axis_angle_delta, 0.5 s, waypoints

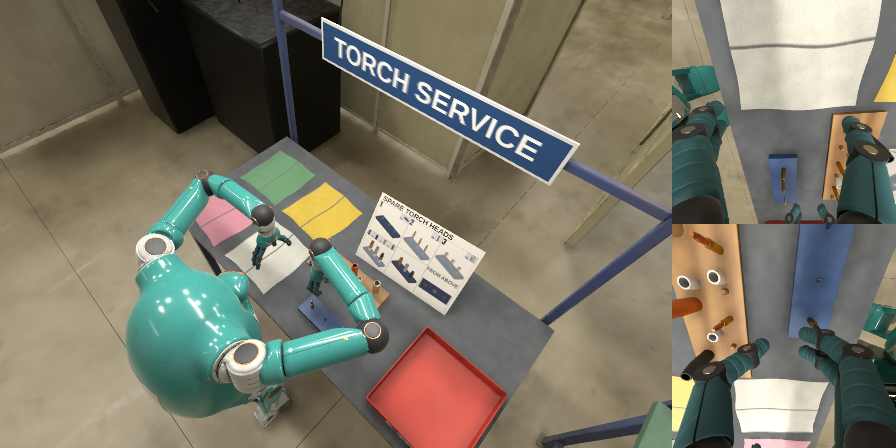R 382 -125 977, -4 -1 -100, -99 -13 4, 32, tips 0 -25 145, 12 24 147, -12 24 147. L 341 94 988, -1 -1 -100, 100 -10 -1, 126, tips 0 75 145, 12 -74 147, -12 -74 147. Base. Camera 6 -566 2166, 41 41 -82, 70 -71 0

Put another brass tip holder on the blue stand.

right position: 9.9 0.8 -1.7; rotation: 0.07 -0.21 0.98 10.0; gripper: 3.2; thumb: 0.0 0.0 0.0; index: 0.0 0.1 0.0; middle: 0.0 0.0 0.0
left position: 0.0 0.0 0.0
base: 0.0 0.0 0.0
